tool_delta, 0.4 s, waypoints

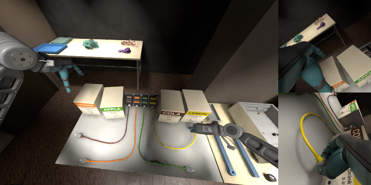R 397 682 241, 10 92 37, -99 5 15, 20, tips 17 31 123, 24 67 125, 7 66 125, -10 44 56. L -310 310 343, 0 100 0, -2 0 -100, 96, tips 15 12 123, 23 -106 124, 6 -106 125, -10 -40 66. Base. Camera 764, 0 75 66, 100 0 0

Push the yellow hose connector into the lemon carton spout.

R498502501491499493486t502524491i498487496m500490496r500500500 L500500499t500500500i499500500m500500500r501500501 B499500500
